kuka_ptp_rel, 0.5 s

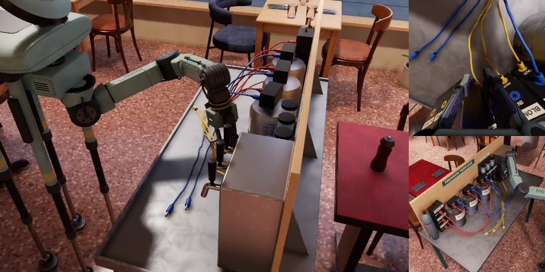R joints -46 105 72 92 -99 -98 -9, 782 -29 185, 20 -4 -98, 64 76 10, 25. Torso joints 570. Base. Camera 978 -901 922, -24 75 -62, 95 30 0

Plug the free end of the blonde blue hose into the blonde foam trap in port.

PTP_REL {A1 1.70, A2 -5.85, A3 0.47, A4 13.97, A5 -1.36, A6 4.25, A7 15.12}
